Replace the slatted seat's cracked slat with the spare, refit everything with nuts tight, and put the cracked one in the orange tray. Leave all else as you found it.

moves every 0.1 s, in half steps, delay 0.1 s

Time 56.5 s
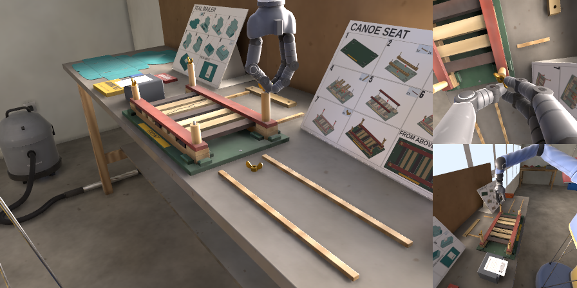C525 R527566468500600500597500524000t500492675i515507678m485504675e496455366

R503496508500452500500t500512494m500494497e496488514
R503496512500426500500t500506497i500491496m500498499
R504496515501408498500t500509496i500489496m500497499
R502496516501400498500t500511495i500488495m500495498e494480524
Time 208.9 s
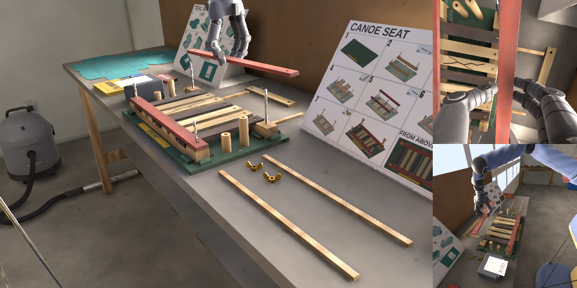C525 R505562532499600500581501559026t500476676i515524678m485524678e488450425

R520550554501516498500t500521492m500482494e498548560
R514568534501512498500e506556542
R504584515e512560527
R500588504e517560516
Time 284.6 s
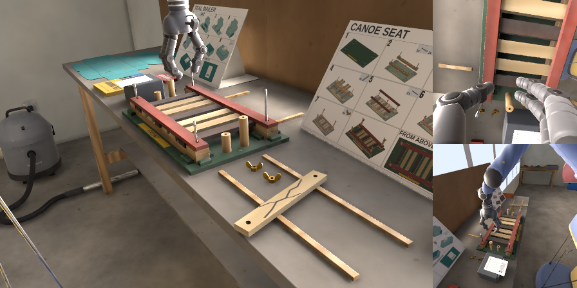C525 R468570542500600500431500428042t500467676i515532678m485532678e453420449

R457488540502382501500e430478552
R457490538502384501500
R458490536502386501500
R464494532502398501500e469502532
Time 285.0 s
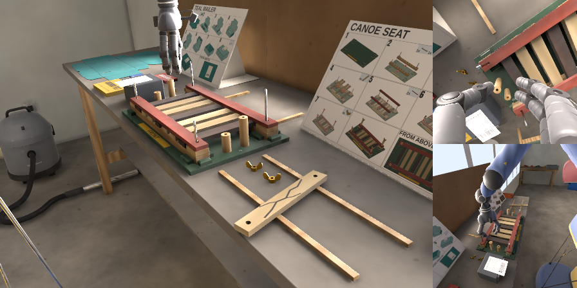C525 R459568550500600500509500400042t500467676i515532678m485532678e438415459

R469502526500420500500e510520517
R479518517502448501500e537536510
R490532509502472501500e543540507
R495524502e530530506
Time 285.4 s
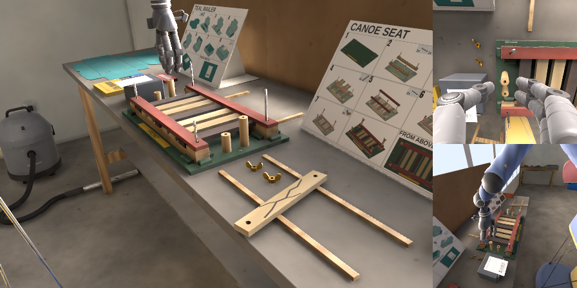C525 R455572555500600500549500413042t500467676i515532678m485532678e441420462

R496508500500498500500e515516504
hold
hold
hold
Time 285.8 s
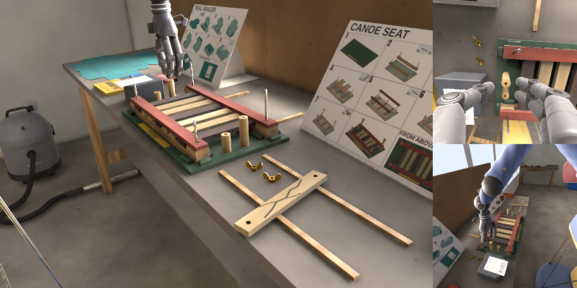C525 R455573555500600500550500413042t500467676i515532678m485532678e443421462

hold
hold
hold
R496512498t500503500i500496500m500496500e521520502
R496526498t500504500i500495500m500495500e540538502
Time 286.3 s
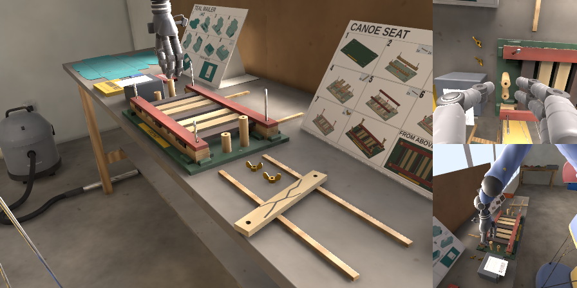C525 R455573555500600500550500413042t500467676i515532678m485532678e444422462

R496534498i500495500m500495500e549548502
R497532501t500504500i500495500m500495500e547548503
R497530501t500504500i500495500m500495500e540544504
R496526500t500504500i500495500m500495500e530538506
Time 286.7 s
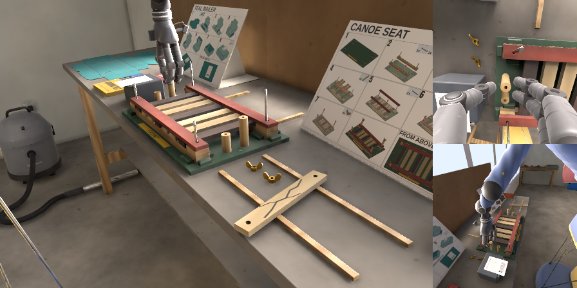C525 R455581554499600500550500413031t500472676i515526678m485525678e453430462

R496516500t500504501i500495500m500495500e517524505
R496504500t500504501i500495500m500495500e507512505
Rt500504500i500495500m500495500e503506503
Rt500506500i500495500m500495500
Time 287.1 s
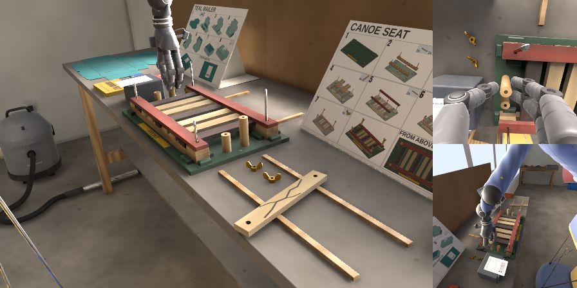C525 R455584554500600500550500413021t500476677i515520678m485520678e455433462

Rt500506500i500495500m500495500
Rt500505500i500495500m500495500
Rt500501500i500498500m500495500
Rt500505498i500497499m500497499
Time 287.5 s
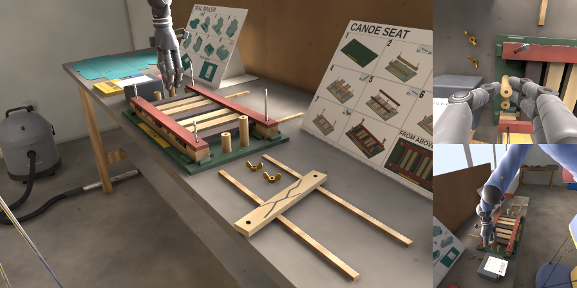C525 R455584554500600500550500413010t500482677i515515679m485515679e455433462

Rt500512495i500492496m500493496
Rt500519491i500486494m500488494
Rt500519491i500485494m500486494
R497494501
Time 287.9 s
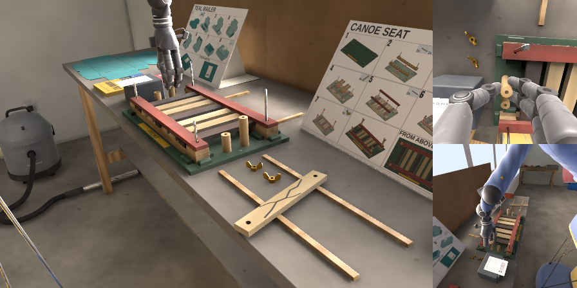C525 R455584554500600500550500413007t500484676i515514678m485514678e455433462

R497474501i500485494e510504491
R497452501e520502478
R498438499e523498473
R501432498e508486477
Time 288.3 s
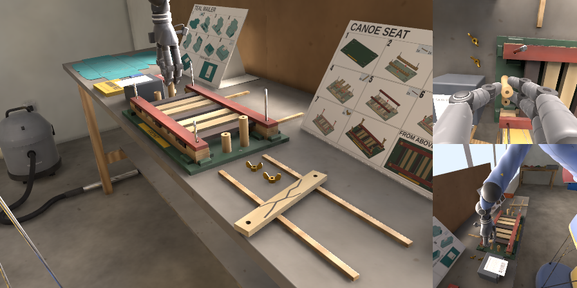C525 R455579555500600500550500413007t500484676i515514678m485514678e457432459

R498432499e492476483
R497432501
R497432503
R499432502
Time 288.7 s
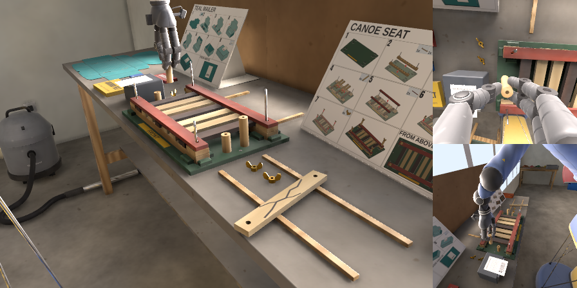C525 R455564554500600500550500413007t500484676i515514678m485514678e456425453

R504438500
R513442501
R523460501
R532478501
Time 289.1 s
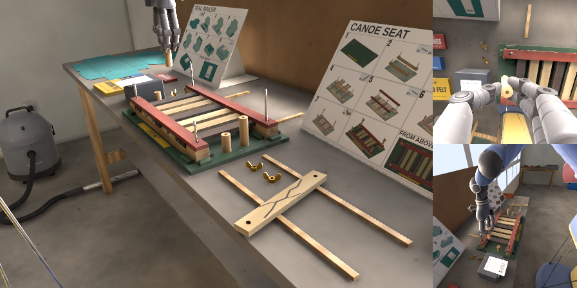C525 R457551554500600500550500413007t500484676i515514678m485514678e453420449

R524490500
hold
hold
hold
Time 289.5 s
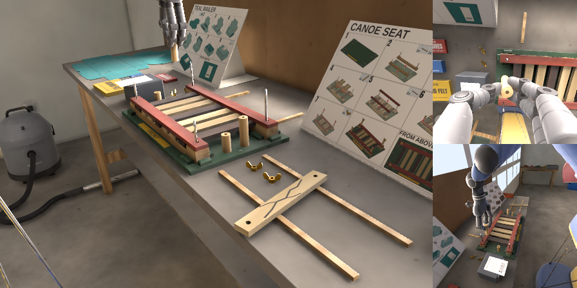C525 R461550554499600500550500413007t500484676i515514678m485514678e453420449

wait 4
R497498501
hold
hold
R518498514499500497500
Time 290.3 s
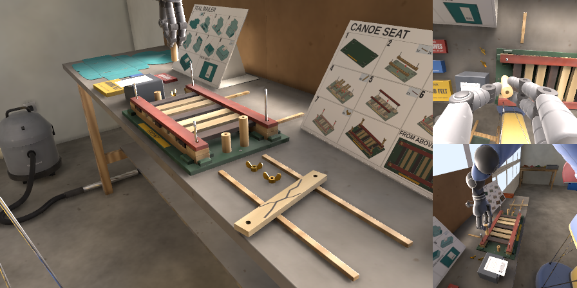C525 R461550554500600500550500413007t500484676i515514678m485514678e453420449

R538500527497500497500
R547500533495498496500
R543502532495498496500e488528547
R528504521495500496500e498530536
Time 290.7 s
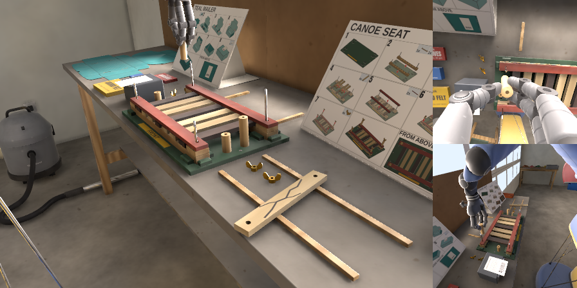C525 R470550560502600497550497414007t500484676i515514678m485514678e450423456

R513510510495500496500e503528528
R501512503
R497512501
R496514500
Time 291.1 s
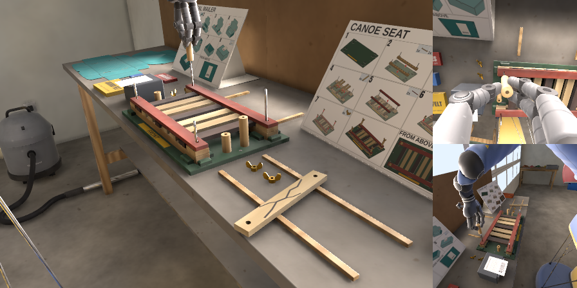C525 R472553561503600495550494414007t500484676i515514678m485514678e451427460

R497512501
R497508501t500517493i500485493m500486494
hold
hold
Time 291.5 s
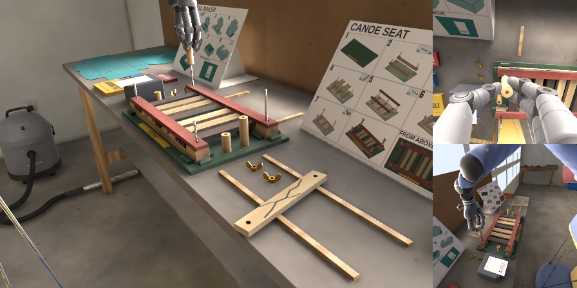C525 R472555561503600495550494414007t500484676i515514678m485513677e452428460

hold
R498518499
R498540499
R498554499
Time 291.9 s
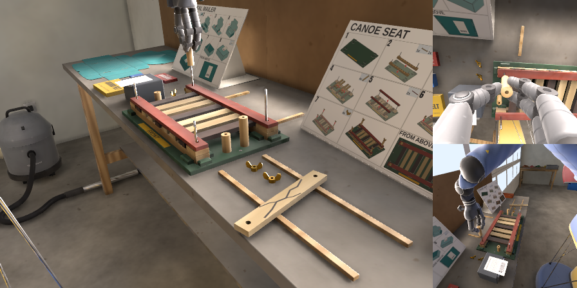C525 R472559561503600495550494414007t500484676i515514677m485513677e453430461

R497554501e530546511
R496550500e538554508
R498546499e534548508
R498534499
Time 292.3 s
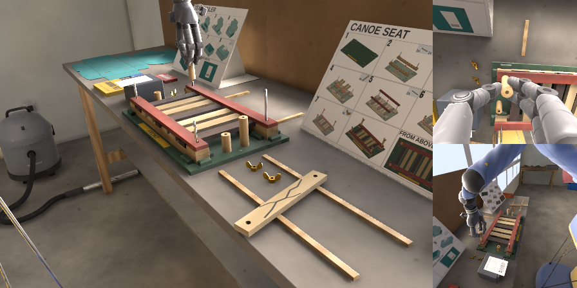C525 R472570561503600495550494414007t500484676i515514677m485513677e459439463

R496524500
R496512500
hold
hold
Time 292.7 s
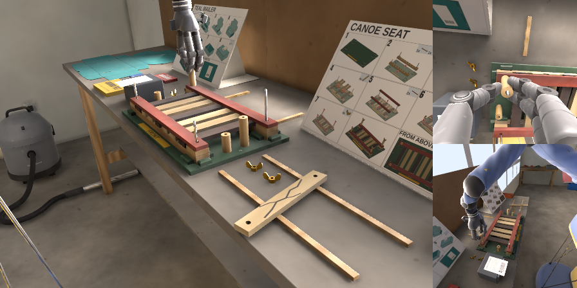C525 R472573561503600495550494414008t500484676i515515678m485514678e460441463

Rt500513495i500489496m500489496
Rt500504499i500496499m500496499
Rt500499500i500501500m500501500
R497500501t500498500i500502500m500502500
Rt500497500i500503500m500503500
Rt500496500i500504500m500504500
Rt500488500i500513500m500513500
R497492501t500487500i500515500m500516500
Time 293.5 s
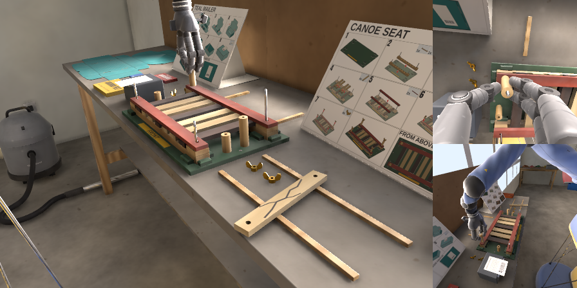C525 R472574561503600495550494414017t500479676i515519678m485518678e460441463

R498472499t500490500i500511500m500512500
R498450499502502501500t500495500
R494440498502510501500
R491444496502522501500t500499500
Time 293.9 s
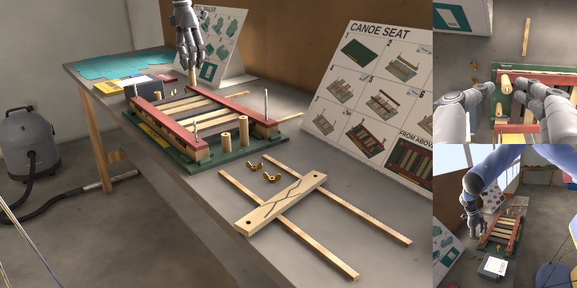C525 R472569561503600496550495413041t500468677i515531678m485532678e460438462

R483464493502546501500
R476486490502570501500
R471498485502586501500e548546479
R471498485503594499500
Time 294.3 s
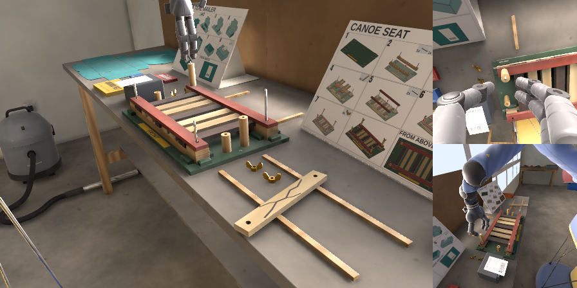C525 R469561559501600497513497401043t500467677i515532678m485532678e466440455

R470500485503596499500
R467502486500594500500
R467506486500594500500
R467510486501594498500e530538491
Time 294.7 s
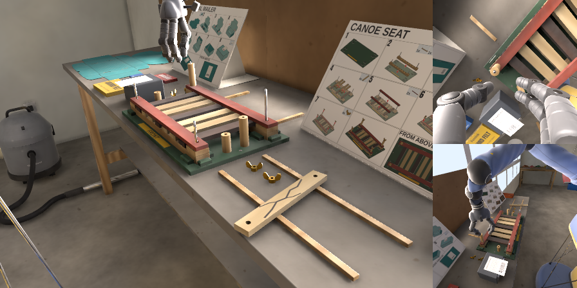C525 R464562556500600499455499411043t500467677i515532678m485532678e472446452

R470514485501594498500e527538492
R468518484501594498500e526542496
R469520487500592500500e523544497
R469520487500594500500
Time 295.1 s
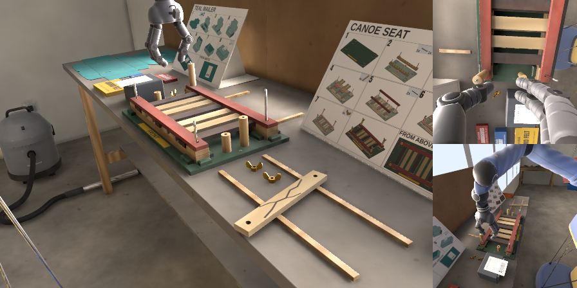C525 R458565553500600500409500459043t500467677i515532678m485532678e478453449

R469520487500594500500
R468522484498594499500
R470522485500594500500e516542503
R470522485500592500500e514538502
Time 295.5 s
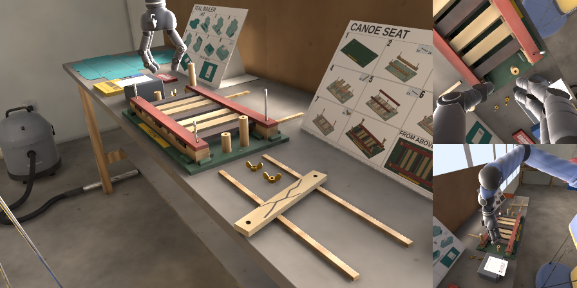C525 R451570549501600500406501533043t500467677i515532678m485532678e484464449

R471522487500588500500e504512502
R471526487499582502500e489480504
R480530491500560500500e482464507
R487538494500534500500e490486509
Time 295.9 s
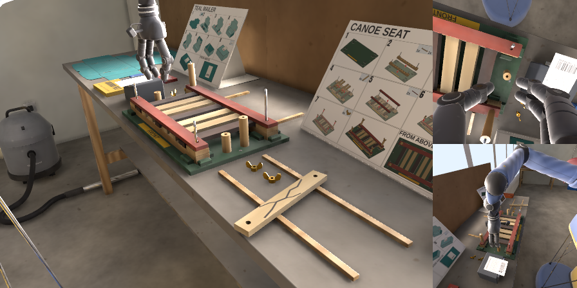C525 R446576547500600500442500581043t500467677i515532678m485532678e482462449

R494530498
R496514498499504502500
R498500499
hold
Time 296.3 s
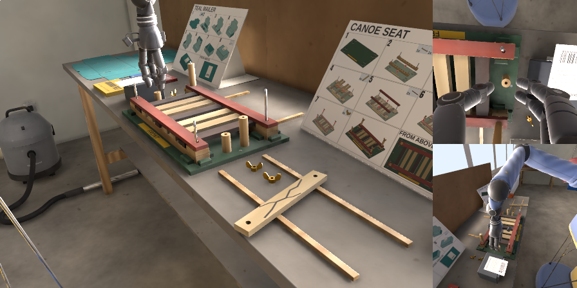C525 R445581546500600500450500587043t500467677i515532678m485532678e482462450

hold
hold
hold
R497512501t500505500i500495500m500495500
R497528501
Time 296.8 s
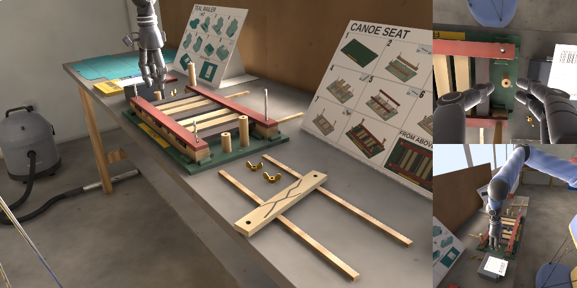C525 R445581546500600500450500587042t500467677i515532678m485532678e482463450

R497536501t500505500i500495500m500495500
R499532502t500505500i500495500m500495500
R497530501t500505500i500495500m500495500
R497526501t500505500i500495500m500495500
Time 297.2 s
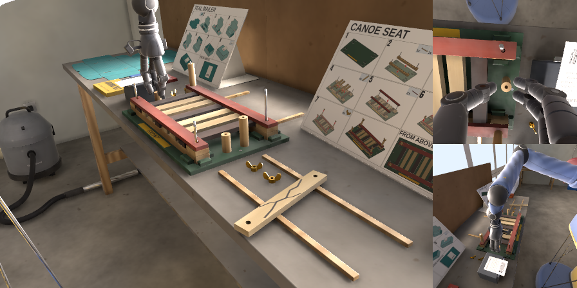C525 R445587546500600500450500587031t500473677i515526678m485527678e483467452

R497516501t500505500i500495500m500495500
Rt500505500i500495500m500495500
Rt500505500i500495500m500495500
Rt500505500i500495500m500495500
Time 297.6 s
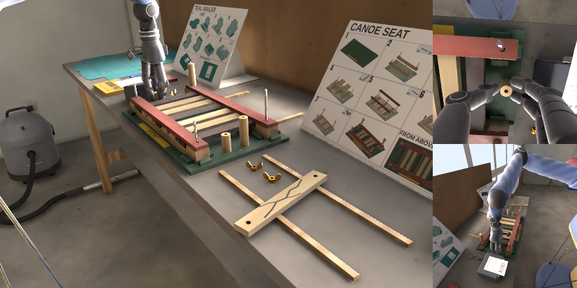C525 R445591547500600500450500587018t500479676i515520678m485520678e484470452

Rt500505500i500495500m500495500
Rt500505500i500495500m500495500
Rt500501500i500499500m500499500
Rt500508496i500494497m500495497
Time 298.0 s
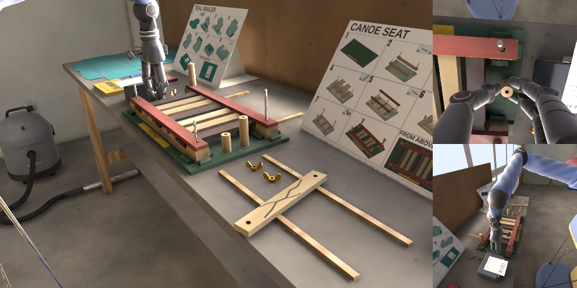C525 R445591547500600500450500587010t500483677i515516679m485516678e484470452

Rt500515493i500489495m500490495
Rt500519491i500485493m500486494
hold
R497494501i500485494m500486495
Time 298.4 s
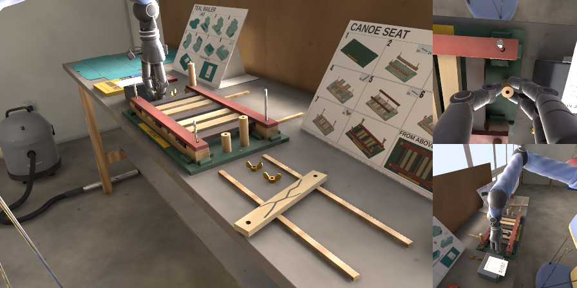C525 R445591547500600500450500587007t500485676i515515678m485515677e484470452

R497476501e495482496
R497454501
R498438499
R498432499e483444488
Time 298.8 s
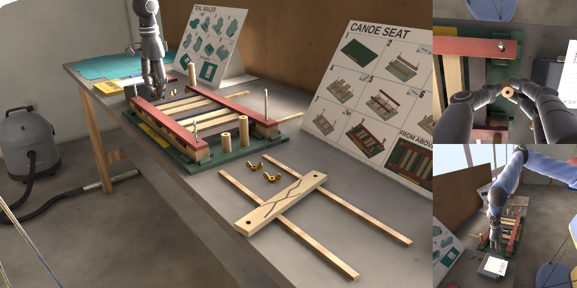C525 R445585547500600500450500587007t500485676i515515678m485515678e482464450

R497432501e471426492
R495432502e473434491
R492438494
R489446484
